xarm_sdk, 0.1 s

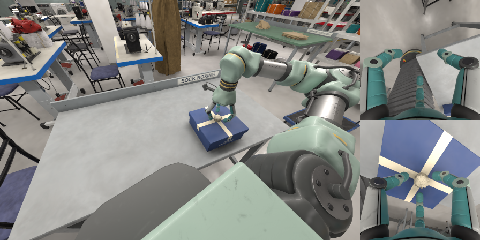R 324 -405 113, 0 0 -100, -23 -97 0, 57, tips 0 -35 146, 32 19 146, -32 18 146. L 402 476 209, 0 0 -100, 100 -2 0, 82, tips 0 49 146, 42 -25 146, -43 -25 146. Base. Head -33 47. Camera 91 -43 505, 57 -37 -73, -54 -84 0
right.set_servo_cartesian([324.1, -404.8, 112.7, 180.0, 0.1, -13.3])
right.set_gripper_position(339)
right.move_thumb(0.0, -35.0, 146.3)
right.move_index(31.7, 18.7, 146.2)
right.move_middle(-32.5, 18.3, 146.4)
left.set_servo_cartesian([402.1, 475.6, 208.7, -179.9, -0.2, 89.1])
left.set_gripper_position(492)
left.move_thumb(0.0, 49.1, 146.5)
left.move_index(42.1, -24.8, 146.3)
left.move_middle(-42.8, -24.8, 146.5)
base.move(0.0, 0.0, 0.0)
head.move(-33.0, 47.0)

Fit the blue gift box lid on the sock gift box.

right.set_servo_cartesian([327.2, -410.8, 164.5, 180.0, 0.1, -13.3])
right.set_gripper_position(465)
right.move_thumb(0.0, -47.0, 146.1)
right.move_index(40.8, 23.6, 145.9)
right.move_middle(-40.4, 23.3, 146.4)
left.set_servo_cartesian([402.3, 476.0, 208.4, -179.9, -0.1, 89.1])
left.set_gripper_position(496)
left.move_thumb(0.0, 49.9, 146.2)
left.move_index(42.2, -24.9, 146.2)
left.move_middle(-42.8, -24.9, 146.4)
base.move(0.0, -0.1, 0.0)
